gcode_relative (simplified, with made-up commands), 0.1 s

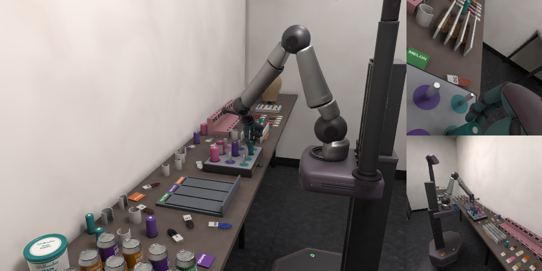R 396 -182 97, -1 -1 -100, -27 -96 1, 25, tips 15 25 124, 23 65 125, 7 65 125, -10 43 56, -22 42 51. Base. Camera 104 1250 642, 33 -89 -33, -94 -34 -3

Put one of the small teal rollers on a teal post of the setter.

G91 G1 X-0.2 Y0.2 Z10.3 A0.0 B0.1 C0.5 S36.0
M100 (thumb) -0.1 2.7 0.0
M100 (ring) 0.0 1.0 0.0
M100 (little) 0.0 0.0 3.0
